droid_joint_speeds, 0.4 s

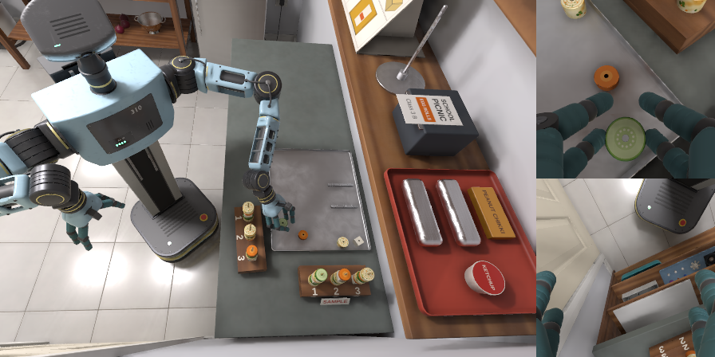R joints 143 70 -117 139 -61 93 133, 302 -220 273, 0 0 -100, -39 92 0, 112, tips 19 -66 131, 19 66 131, -19 66 131, -19 -66 131. L joints 92 45 -114 99 -137 57 -2, 611 233 81, 63 14 -76, 21 -98 0, 20, tips 19 18 130, 19 -18 130, -19 -24 131, -19 24 131. Torso joints 738. Base. Camera 765 -105 1027, -31 38 -87, 68 73 8

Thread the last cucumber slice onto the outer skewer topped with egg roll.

[0.01, 0.00, 0.01, -0.01, 0.01, 0.01, -0.01, 0.00, 0.000, 0.000, 0.000, 0.000, 0.000, 0.000, 0.000, 0.000, 0.000, 0.000, 0.000, 0.000, 0.49, 0.35, 0.08, 0.24, 0.72, -0.17, -1.11, 0.82, 0.000, 0.000, 0.000, 0.000, 0.000, 0.000, 0.000, 0.000, 0.000, 0.000, 0.000, 0.000, -0.005, 0.000, 0.000, 0.000]
